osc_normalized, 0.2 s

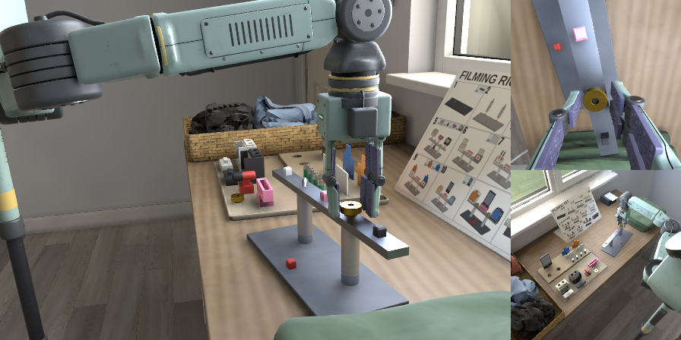R 703 -346 137, 0 0 -100, 100 -7 0, 37. Base. Camera 464 -927 376, 17 94 -29, 98 -19 -5

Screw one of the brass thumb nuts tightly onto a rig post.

[0.003, 0.003, -0.001, 0.000, 0.000, 0.654, 0.39, 0.000, 0.000, 0.000]
